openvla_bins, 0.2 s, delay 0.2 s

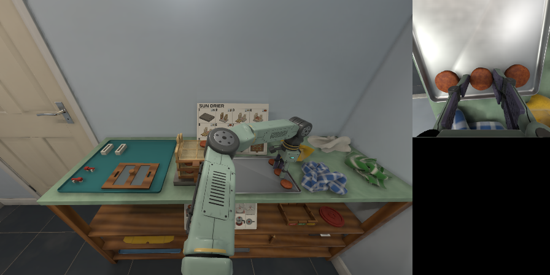R 369 164 688, 0 84 55, 8 -54 83, 48. Base. Camera 541, 0 -84 -55

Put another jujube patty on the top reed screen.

125 111 117 128 128 127 96 128 128 128
